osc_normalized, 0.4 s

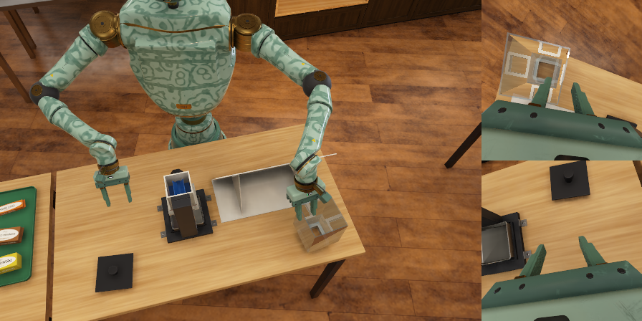R 528 -201 915, 52 14 -84, 26 -97 0, 65. L 610 446 1024, 32 13 -94, 38 -92 0, 40. Base. Camera 1125 244 2109, -55 -1 -84, -3 100 1

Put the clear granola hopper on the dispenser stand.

[0.000, 0.000, 0.000, 0.000, 0.000, 0.000, -0.17, 0.084, 0.022, -0.218, 0.000, 0.000, 0.000, 0.28, 0.000, 0.000, 0.000]
